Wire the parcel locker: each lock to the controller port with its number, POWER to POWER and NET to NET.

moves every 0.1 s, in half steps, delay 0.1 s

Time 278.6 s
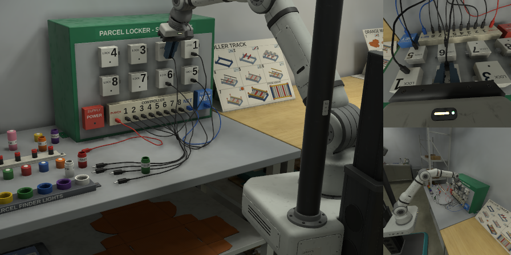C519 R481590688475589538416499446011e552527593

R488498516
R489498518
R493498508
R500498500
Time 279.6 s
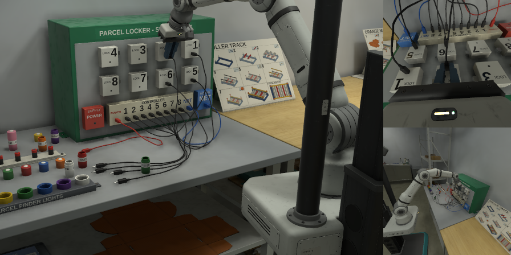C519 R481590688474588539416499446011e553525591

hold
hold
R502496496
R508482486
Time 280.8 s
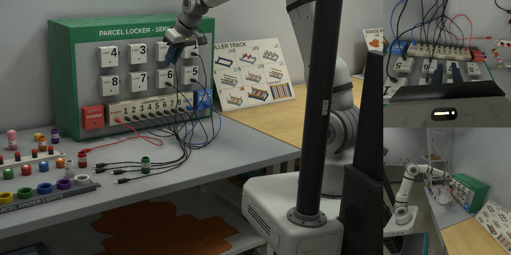C519 R481592653463588529438500422021e565511571

R465554398498456501500
R464556401498456501500
R464556401500456500500
R462558402500456500500
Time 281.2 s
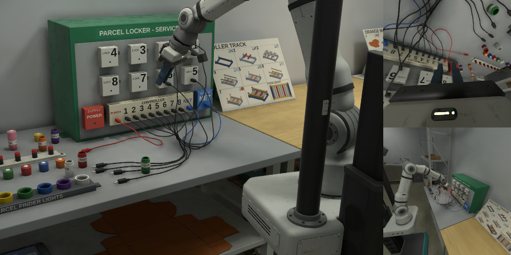C519 R474604632456588516465500406021e564511567

R462556402500456500500
R462556402497456499500
R462558402497456499500
R460558403500456500500
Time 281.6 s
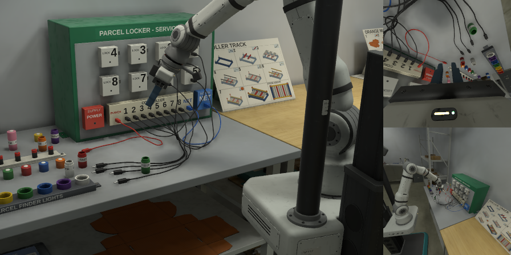C519 R467616611453588501496499400021e559512565

R463558404500456500500
R461560405500458500500
R464564405500458500500
R465568407498458501500
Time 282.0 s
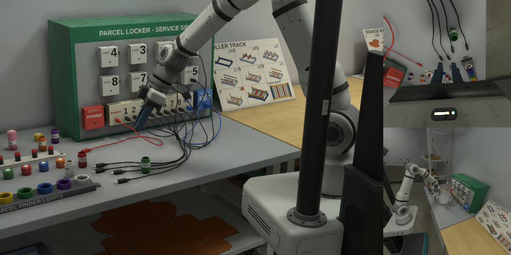C519 R459629590455588488527500404021e549516564

R465570412498460501500
R470568427500466500500
R477564444500474500500
R487552466498484501500
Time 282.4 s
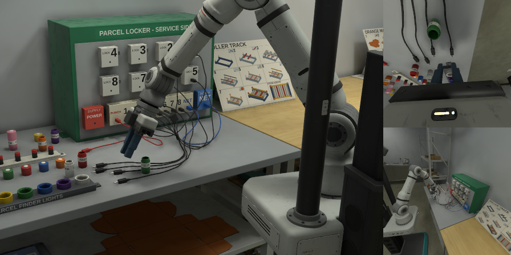C519 R453643575460588477549500413021e537523564

R495540482499492503500
R499520494
R501506497500500500500
hold
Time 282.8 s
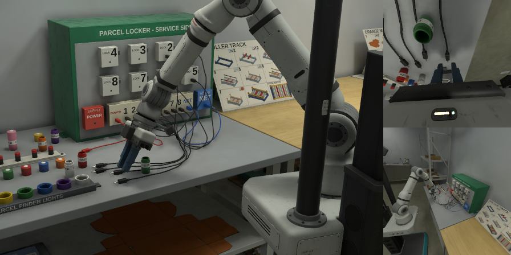C519 R453649572460588475552500415021e533526565

hold
R499518498502502499500
R501536497
R501542497499502498500
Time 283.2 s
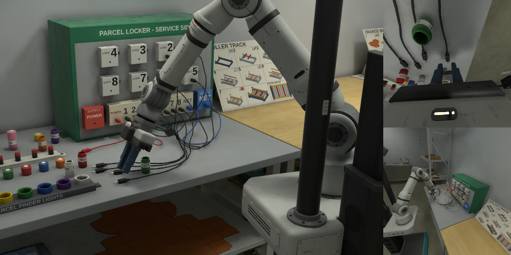C519 R452652572460588476552500414021e531527565

R502534499500502500500
R500522500
R499514498
R500506500
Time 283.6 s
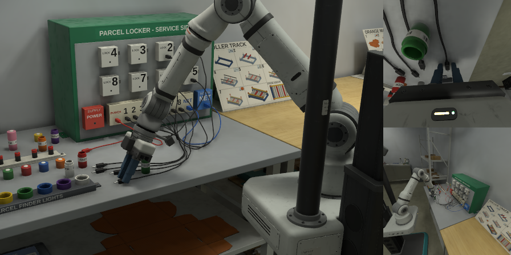C519 R452658572460588476551500414021e528530566

hold
hold
R500500500500500500479
hold
hold
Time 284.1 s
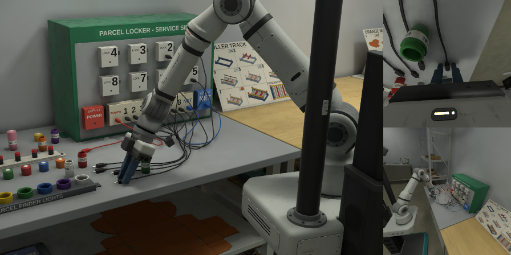C519 R453658571460588476551500414012e528530566

hold
hold
hold
R506490499
R520472498
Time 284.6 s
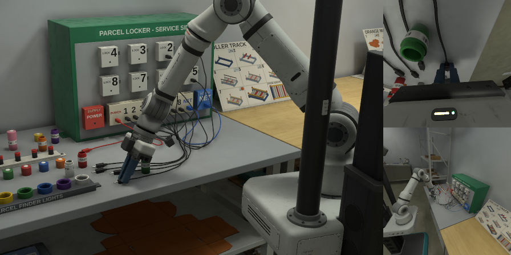C519 R453658572460588476551500414011e529530566

R536446498500504500500
R551426501499510498500
R565410504499516498500
R576402512500522500500
